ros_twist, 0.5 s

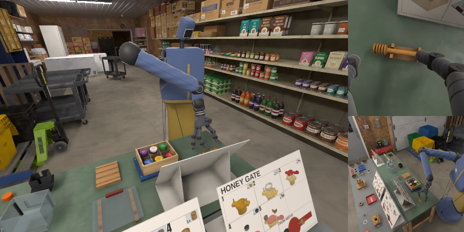R 685 138 877, 40 19 -90, 51 -86 5, 122, tips 0 -88 177, 15 25 181, -15 88 178. Base. Camera 1524 -39 1485, -90 -3 -44, -2 100 -2

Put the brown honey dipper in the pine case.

twist: {linear: {x: 0.056, y: 0.019, z: -0.062}, angular: {x: 0.00, y: 0.00, z: 0.00}}
gripper: {position: 0.111}
thumb: {thumb_x: 0.000, thumb_y: -0.007, thumb_z: -0.001}
index: {index_x: 0.000, index_y: -0.047, index_z: -0.023}
middle: {middle_x: 0.000, middle_y: 0.000, middle_z: 0.000}
cmd_vel: {linear: {x: 0.000, y: 0.000}, angular: {z: 0.000}}
